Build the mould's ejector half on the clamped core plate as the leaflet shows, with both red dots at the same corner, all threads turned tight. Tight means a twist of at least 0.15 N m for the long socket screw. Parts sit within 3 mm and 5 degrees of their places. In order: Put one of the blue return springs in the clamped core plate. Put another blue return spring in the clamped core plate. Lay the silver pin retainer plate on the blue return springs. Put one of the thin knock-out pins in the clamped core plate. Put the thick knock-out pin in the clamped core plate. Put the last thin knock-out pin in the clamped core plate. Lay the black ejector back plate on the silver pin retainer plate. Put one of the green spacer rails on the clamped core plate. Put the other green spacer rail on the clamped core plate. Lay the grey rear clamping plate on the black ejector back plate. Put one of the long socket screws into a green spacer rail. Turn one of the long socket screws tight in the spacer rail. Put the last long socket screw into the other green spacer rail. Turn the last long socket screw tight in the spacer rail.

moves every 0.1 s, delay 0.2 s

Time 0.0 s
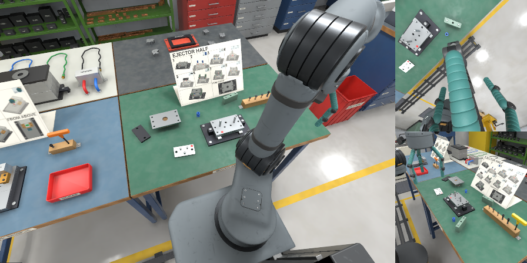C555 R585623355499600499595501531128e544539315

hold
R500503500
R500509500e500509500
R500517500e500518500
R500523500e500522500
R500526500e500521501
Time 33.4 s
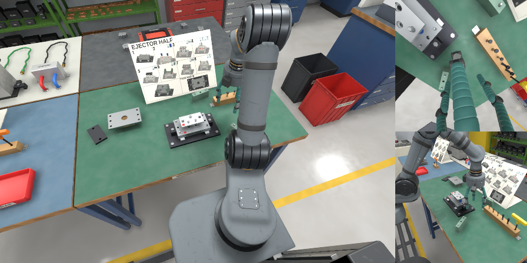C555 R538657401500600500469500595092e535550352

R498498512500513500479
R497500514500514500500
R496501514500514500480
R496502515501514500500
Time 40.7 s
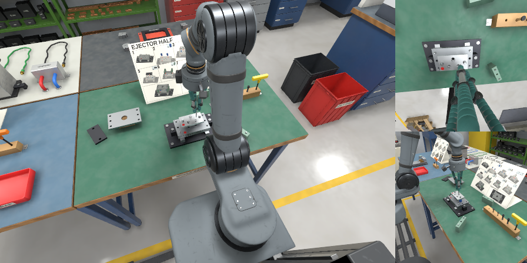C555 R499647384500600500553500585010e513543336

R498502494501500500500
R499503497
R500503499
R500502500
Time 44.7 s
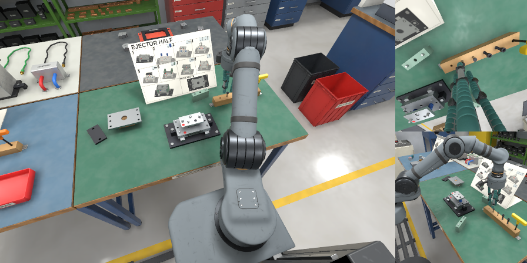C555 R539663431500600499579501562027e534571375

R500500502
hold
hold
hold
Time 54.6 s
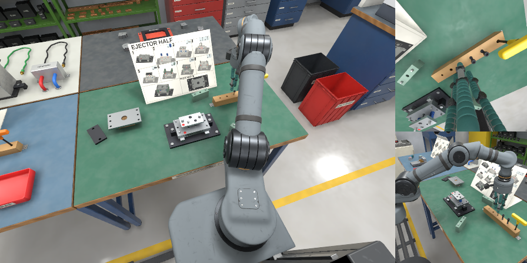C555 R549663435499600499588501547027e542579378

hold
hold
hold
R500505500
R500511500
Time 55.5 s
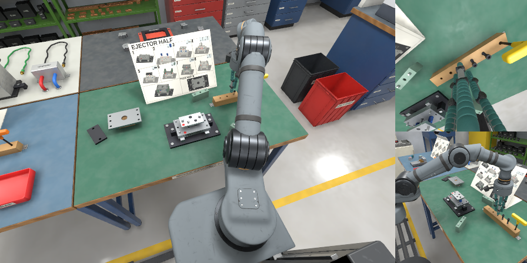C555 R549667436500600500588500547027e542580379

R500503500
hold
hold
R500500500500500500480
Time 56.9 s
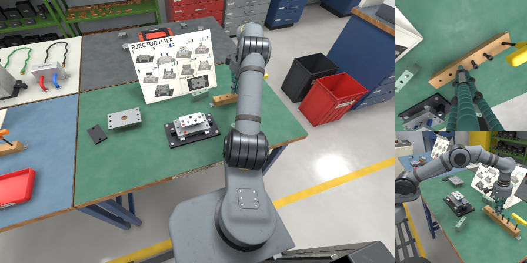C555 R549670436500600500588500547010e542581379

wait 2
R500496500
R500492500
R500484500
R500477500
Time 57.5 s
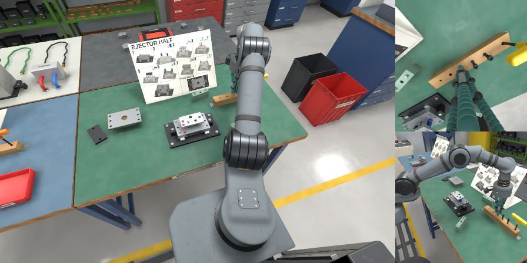C555 R549670436500600500588500547010e542580379

R500474499
R498475497
R490477490
R479479481
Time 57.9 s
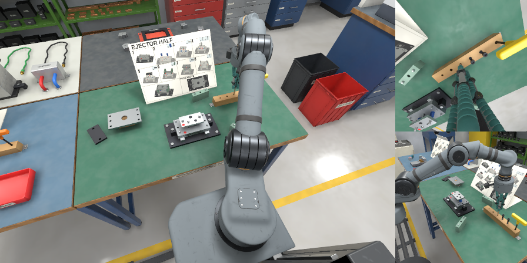C555 R549661436500600501588500547010e542577378

R469481470
R463483463
R460486461
R460488460
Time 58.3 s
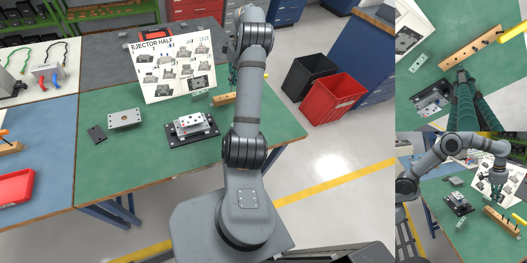C555 R541651428500600501588500547010e536565370

R460491460
R459493460
R458495460
R458497460
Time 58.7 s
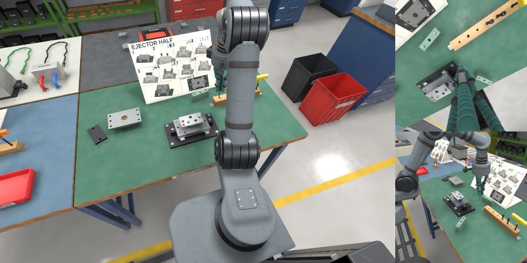C555 R526646413500600502588499547010e525551355

R458499460
R459502460
R465506465
R473508473
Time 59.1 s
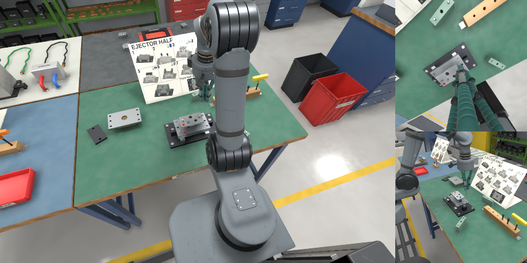C555 R508644396500600501588499547010e515545340

R483506484
R492504493
R498502498
hold
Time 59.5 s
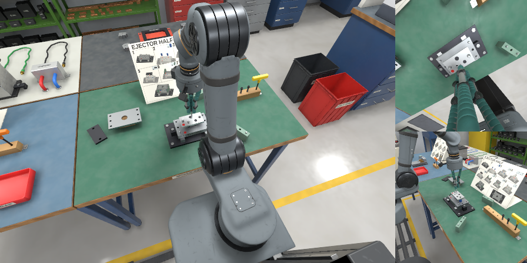C555 R493647381501600501588499547010e509543333

R500500500
hold
hold
hold
hold
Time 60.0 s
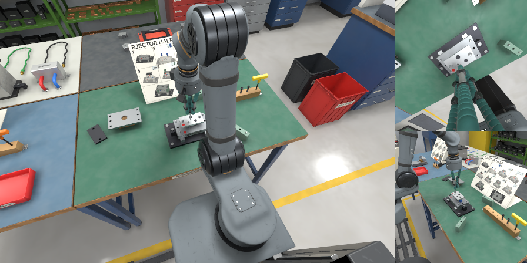C555 R493647381500600500588500547010e509543333

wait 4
R497500498501500500500
R494500496502500500500
R494501495
R495502496501500500500
R497504498
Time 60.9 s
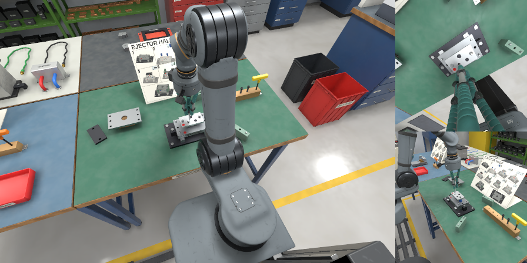C555 R491648380500600502588499547010e508542332

R499503500
R500502500
hold
R501504500
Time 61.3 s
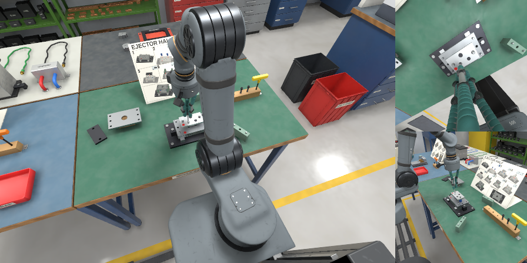C555 R490649379500600502588499547010e507542331

R500508500
R500514500
R500518500
R500518500
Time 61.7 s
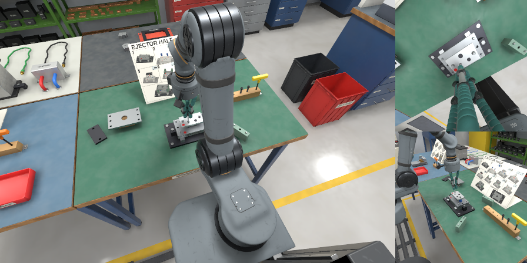C555 R490651379500600502588499547010e507543332

R500516500
R500514500
R500512500
R500507500
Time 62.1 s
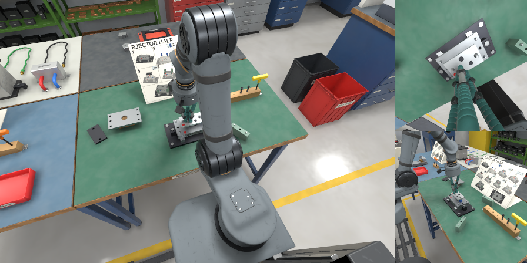C555 R490659379500600502588499547010e505544337

hold
hold
R500499500500500500510
R500500500500500500508
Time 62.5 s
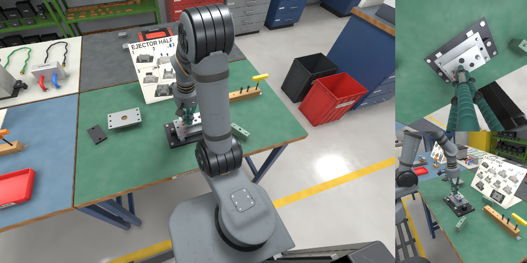C555 R490662379500600502588499547010e504545339

hold
hold
R500499500
R500494500
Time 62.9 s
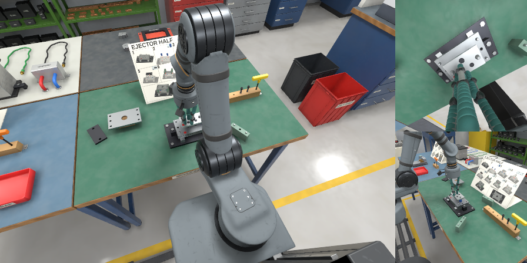C555 R490662379500600502588499547019e504545339

R500488500
R500481500
R500477500
R500483500
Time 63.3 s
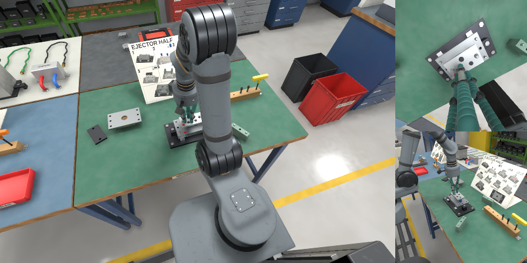C555 R490658379500600503588499547018e505545337

R500492500500500500500
hold
R500499500
hold
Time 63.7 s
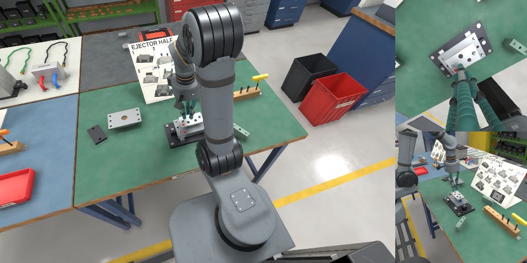C555 R490652379500600503588499547019e507543332

R500500500
hold
hold
B500502500
B500510500
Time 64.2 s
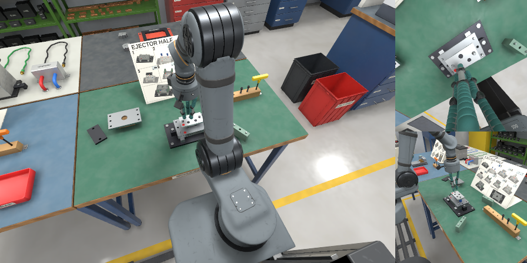C555 R490652379500600503588499547019e507543332

B500524500
B500539500
B500548500
B500549500
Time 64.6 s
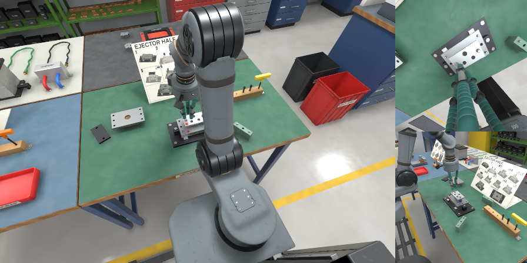C555 R490652379499600503588499547019e507543333

B500542499
B500528499
B500511500
hold
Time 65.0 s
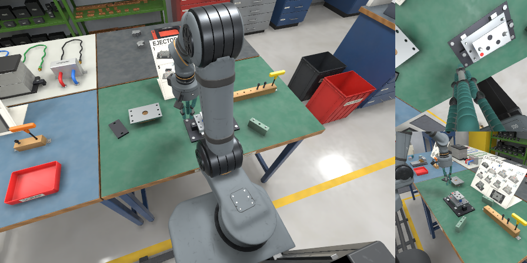C555 R490652379500600503588498547019e509543333

hold
hold
hold
hold
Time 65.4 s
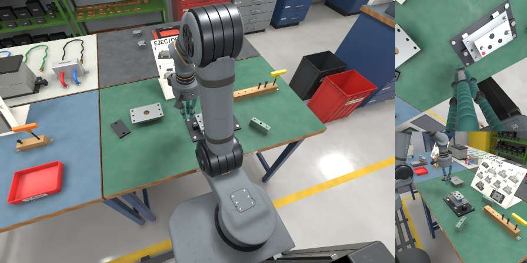C555 R490652379500600503588499547019e506543332

hold
hold
hold
R497499500
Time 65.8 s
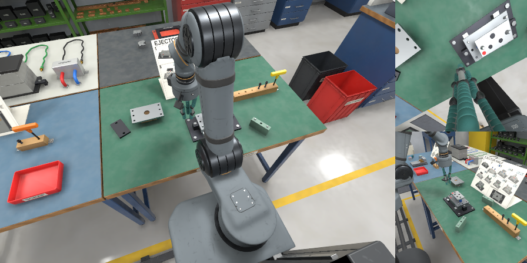C555 R490652379500600503588499547019e506543332

R492497501500499500509
R483498502500498500500
R473501503500497500520
R467504504499497500500
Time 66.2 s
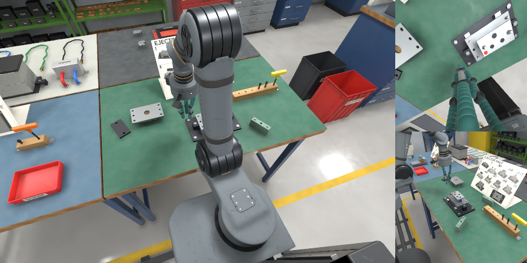C555 R488651379500600503588499548021e506543332

R464505504499497500518
R463506504500497500500
R462507504501497500518
R462507504500497501500
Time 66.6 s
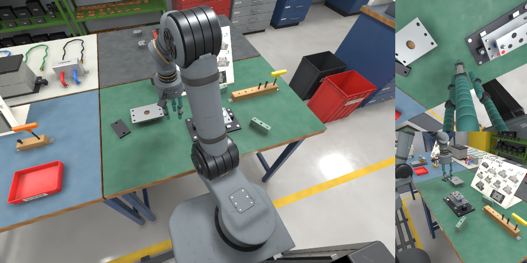C555 R473653381500600501586499552046e498546336

R461508505500497501518
R460509505500497501500
R459509505500497501519
R457510505501497501500
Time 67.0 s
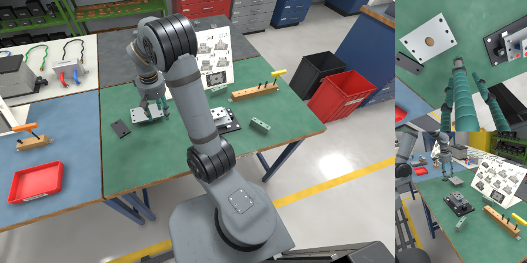C555 R456656383501600501583499556067e486551341

R455511505501497501514
R452513506500497500500
R450514506500496500512
R448516507500496501500
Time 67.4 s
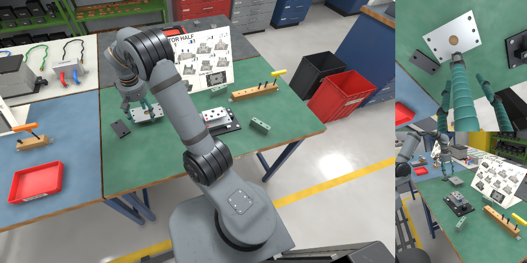C555 R437661385501600501581499559090e474559345

R448517506501496502500
R455517506501497501500
R464515505501498501500
R478511504
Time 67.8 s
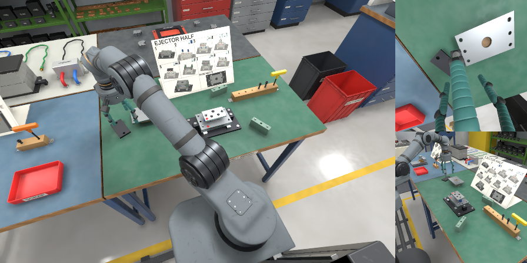C555 R415668387501600500577500564098e458577349

R490505503
R497501503
hold
R499500501
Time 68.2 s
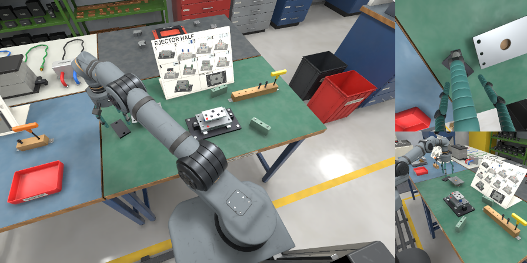C555 R407672389500600500577499564098e451592350

hold
hold
hold
R501507499
R502514498
